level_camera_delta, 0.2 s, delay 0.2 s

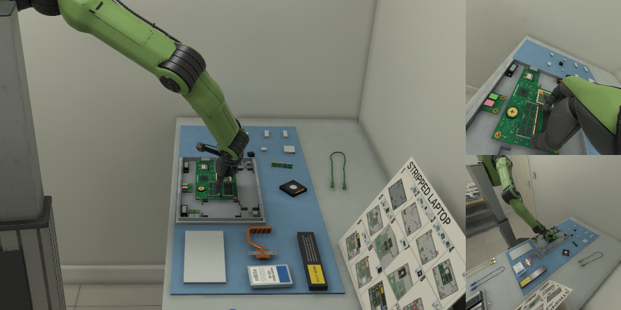R -3 928 1469, -16 99 3, 15 0 99, 31, tips 15 15 124, 15 78 125, 7 43 74, -10 40 66. Base. Camera 978, 2 49 87, 100 -4 0

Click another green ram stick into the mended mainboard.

R500501499500500500501t500500500i500500500m500500499r500500500 B611488368
